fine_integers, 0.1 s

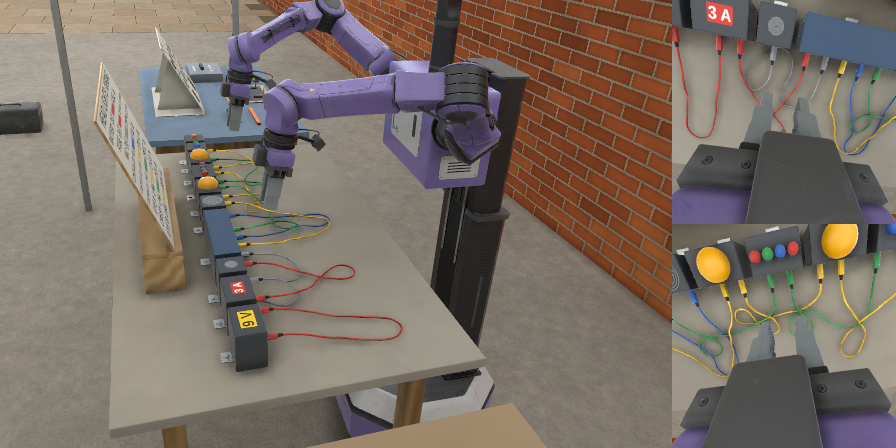R 560 -210 1016, 17 0 -99, 5 -100 1, 27. L 540 282 1017, 17 1 -99, 4 -100 0, 27. Base. Camera 722 1394 1569, -25 -84 -47, -96 26 5
55961,-21004,101566,31272,713,2658,2688,54011,28174,101705,-31257,-641,-2713,2696,0,0,0

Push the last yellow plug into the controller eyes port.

done
